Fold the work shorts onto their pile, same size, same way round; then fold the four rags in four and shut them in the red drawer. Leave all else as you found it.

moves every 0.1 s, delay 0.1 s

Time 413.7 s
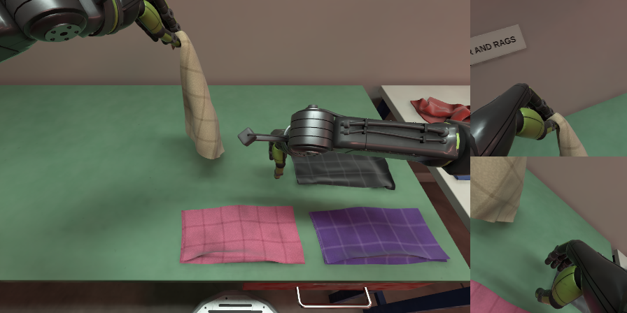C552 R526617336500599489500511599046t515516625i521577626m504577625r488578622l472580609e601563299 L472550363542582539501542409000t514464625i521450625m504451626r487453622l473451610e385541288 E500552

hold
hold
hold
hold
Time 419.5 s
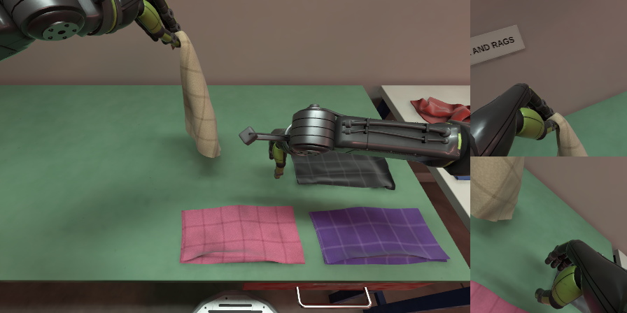C552 R526617336498599489499511599052t515513625i521580626m504580625r487581622l472583609e602563299 L472550362543582537497542409000t514464625i521450625m504451626r487453622l473451610e385541288 E500552

R505495502501499509500l500503500 L498497495501513500500
R505495502501499510500 L498497495500515501500
R505496503500499511500 L497497495500515501500
R505496504500499511500 L498497495501515501500
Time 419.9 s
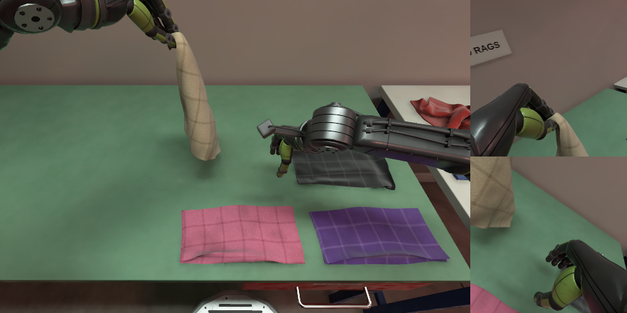C552 R528615338482598489496510599060t515509625i521584626m504584625r487585622l472587609e610564292 L471549360549583527476542413000t514464625i521451625m504451626r487453622l473451610e381542283 E500552

R504496503500498511500 L498497495501515501500
R504495503501498511500 L498497495501515500500
R505495503501499510500 L498497495501515500500e500502500
R505496503500499510500 L498497495501515501500
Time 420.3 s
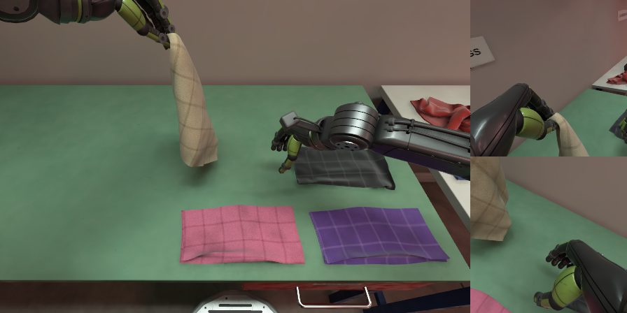C552 R529614339468594489492509599060t515509625i521584626m504584625r487585622l472587609e614565287 L470548359553583518460543419000t514464625i521451625m504451626r487453622l473451610e380544283 E500552

R504496503500499511500 L498496495501515501500
R504496503500499511500 L499497495500516501500
R504496503500499510500 L499498495500516501500
R504496503501499510500 L499497495501515501500
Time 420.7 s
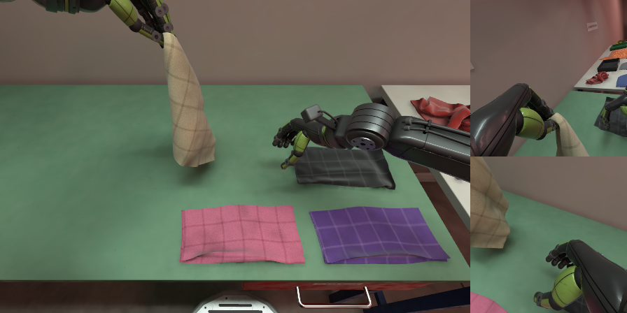C552 R530612341454588488490508599060t515509625i521584626m504584625r487585622l472587609e618565281 L469547357555583506442543431000t514464625i521451625m504451626r487453622l473451610e382545285 E500552

R504496502501498511500 L499497494501515501500
R505496502500498511500e506497491 L499497494501515500500
R504497502500499510500 L499497495501515500500
R504497503500499510500 L498497495501515501500
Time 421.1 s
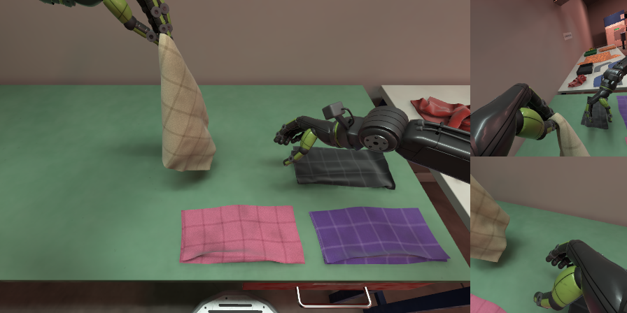C552 R531610343439578487486505599060t515509625i521584626m504584625r487585622l472587609e622565276 L468546354554584493426544449000t514464625i521451625m504451626r487453622l473451610e386548290 E500552

R503497503500499511500 L498498495500515501500
R504496503500499511500 L499497495500515501500
R504496503500499510500 L499497495501515501500
R504496503501499510500 L499497495501515501500
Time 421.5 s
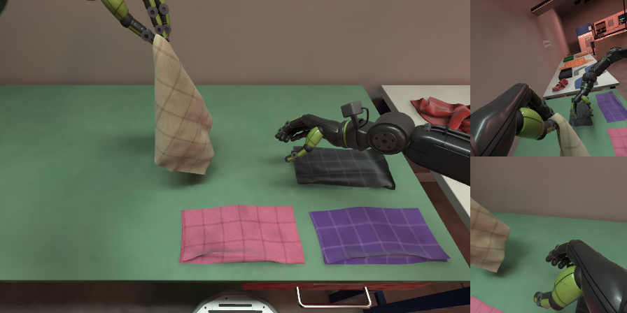C552 R532609344429569486484503599060t515509625i521584626m504584625r487585622l472587609e623566273 L468545352551584483417543465000t514464625i521451625m504451626r487453622l473451610e390549294 E500552

R503497503501499510500 L499497495500514501500
R502498502500499509500 L499497495500511501500e513492511
R502498501500499506500 L499498496500508500500
R501498500500500503500 L499498497500505500500
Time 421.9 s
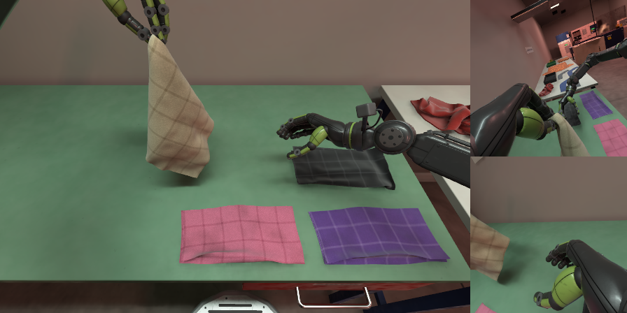C552 R532608346420558485482500598060t515509625i521584626m504584625r487585622l472587609e623569271 L467545351546585475411542481000t514464625i521451625m504451626r487453622l473451610e396547299 E500552

R499498498500500501500
hold
hold
hold
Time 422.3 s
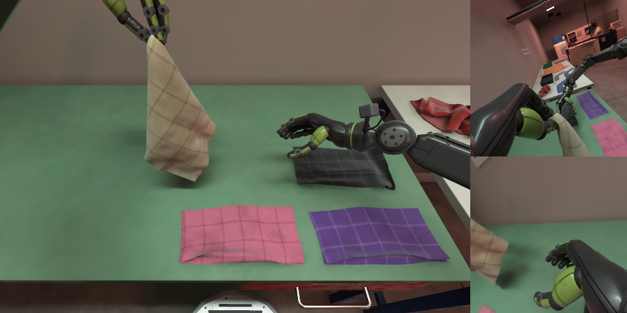C552 R533608346419557485482500598060t515509625i521584626m504584625r487585622l472587609e623570271 L467545350545585473411542484000t514464625i521451625m504451626r487453622l473451610e398547300 E500552

hold
L500499499
hold
hold
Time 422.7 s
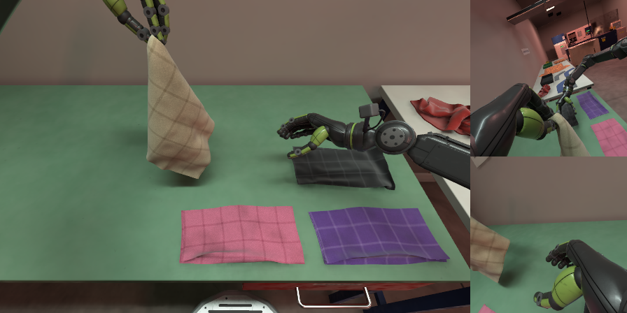C552 R533608346419557485482500598060t515509625i521584626m504584625r487585622l472587609e623570271 L467545350545585473411542484000t514464625i521451625m504451626r487453622l473451610e398547300 E500552

hold
hold
R499499499
hold
